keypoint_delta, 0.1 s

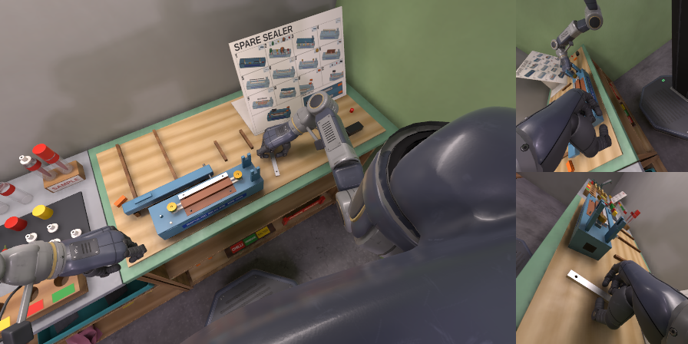R 46 675 447, -14 99 -3, -97 -14 -20, 13, tips 18 27 107, 18 67 108, 6 43 74, -10 40 66, -22 39 60. L -284 547 86, 0 100 0, -86 0 -50, 8, tips 17 -30 106, 18 -63 107, 7 -43 74, -10 -40 66, -21 -39 59. Base. Head -30 60. Camera 682, 0 87 50, 100 0 0

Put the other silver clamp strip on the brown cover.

R500500500496499499505501501t500505500i500495500m500500500r500500500l500500500 L500500500t500500499i500500500m500500500r500500500l500500500 B500500500
